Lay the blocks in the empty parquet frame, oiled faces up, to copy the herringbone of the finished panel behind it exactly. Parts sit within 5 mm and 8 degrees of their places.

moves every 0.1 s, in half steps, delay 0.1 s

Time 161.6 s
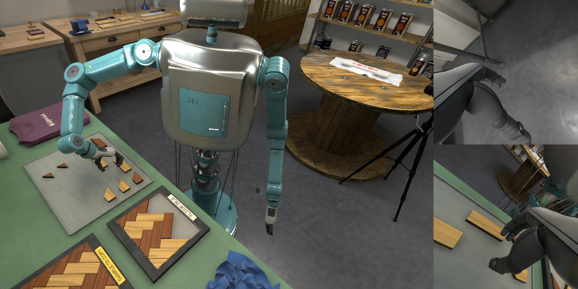C541 R388702435500600499579500562048t515515625i524578625m507578625e367616476 L586775417531591527520466592096t515512623i521394624m504394625e577662465

R422518570501480502500
R441528551500484500500
R459532535500490500500
R480522517
R494508505501498502500
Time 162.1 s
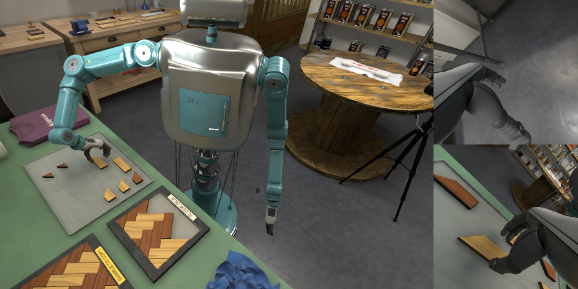C541 R370707451501600499568500573048t515515625i524578625m507578625e366612482 L586775417531591527520466592096t515512623i521394624m504394625e577662465

R500500500
hold
R500502500
R500514500
R500528500
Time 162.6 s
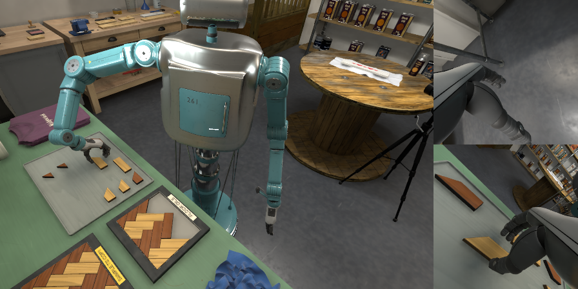C541 R369708452500600500567500574048t515515625i524578625m507578625e366613482 L586775417531591527520466592096t515512623i521394624m504394625e577662465

R500528500
R500522500
hold
R500504500
hold
